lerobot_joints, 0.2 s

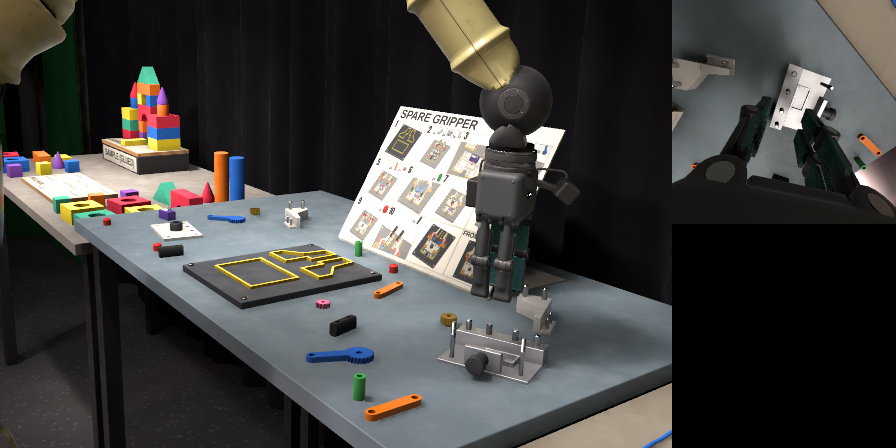R joints 136 7 -35 104 32 -40 14, 644 -568 102, -1 1 -100, -95 -32 0, 41. Torso joints 615. Base. Camera -122 -1125 408, 63 73 -25, 76 -65 2
{"j1.pos": 135.5, "j2.pos": 7.1, "j3.pos": -35.4, "j4.pos": 104.3, "j5.pos": 32.2, "j6.pos": -39.6, "j7.pos": 14.4, "grip.pos": 36, "t1.pos": 615.2, "forward.pos": 0.0, "left.pos": 0.0, "turn_left.pos": 0.0}

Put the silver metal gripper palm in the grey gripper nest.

{"j1.pos": 134.2, "j2.pos": 7.5, "j3.pos": -35.4, "j4.pos": 103.7, "j5.pos": 32.9, "j6.pos": -38.5, "j7.pos": 15.2, "grip.pos": 36, "t1.pos": 615.2, "forward.pos": 0.1, "left.pos": 0.0, "turn_left.pos": 0.0}
